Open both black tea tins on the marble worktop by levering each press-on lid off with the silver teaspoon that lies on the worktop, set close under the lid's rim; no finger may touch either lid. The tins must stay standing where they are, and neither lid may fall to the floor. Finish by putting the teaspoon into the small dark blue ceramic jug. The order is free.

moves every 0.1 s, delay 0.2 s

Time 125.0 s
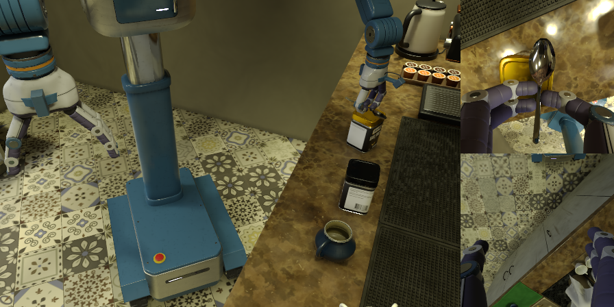C539 R434593368500600500594500534126t500425646i512574647m488574647e405509446 L598651489505600503426506433002t500512629i512493631m488492630e569546555

hold
hold
hold
hold
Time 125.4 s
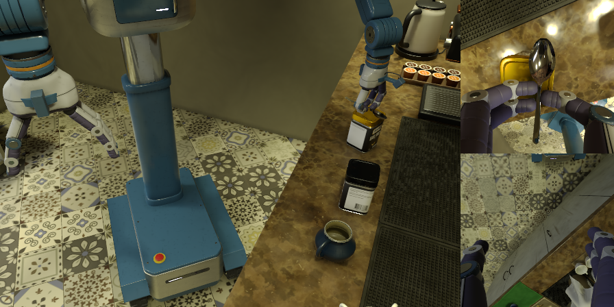C539 R434593368500600500594500534126t500425646i512574647m488574647e405509446 L598651490505600503426506433002t500512629i512493631m488492630e569547555

L496493512
hold
hold
hold
L497496512
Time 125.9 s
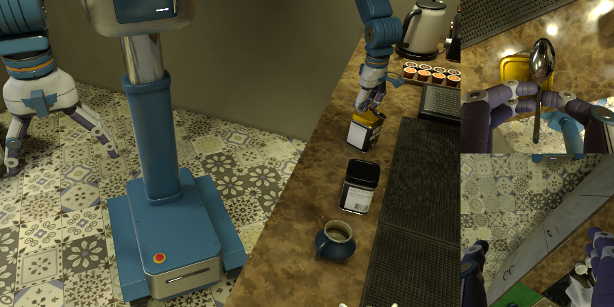C539 R434593368500600500594500534126t500425646i512574647m488574647e405509446 L598651490505600503426506433002t500512629i512493631m488492630e569547556

L497497512
L498499511
L498500510499499500500
L498500510
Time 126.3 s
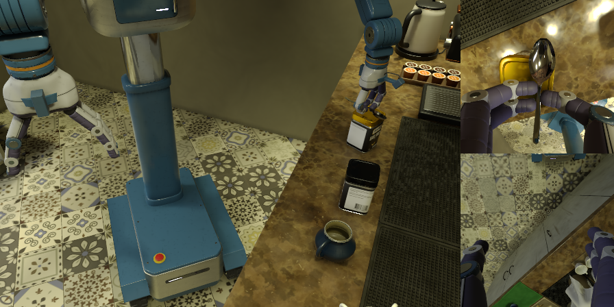C539 R434593368500600500594500534126t500425646i512574647m488574647e405509446 L598652490505600503426506433002t500512629i512493631m488492630e569547554

L498500511
hold
hold
L497494510
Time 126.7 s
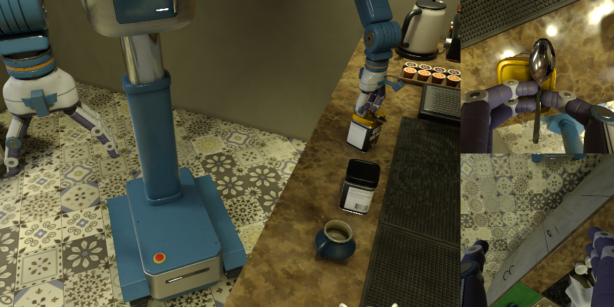C539 R434593368500600500594500534126t500425646i512574647m488574647e405509446 L598654489506600502427505432002t500512629i512493631m488492630e569546552

hold
hold
Lt500499499
Lt500499500i500501500m500501500
Lt500501500i500499500m500499500
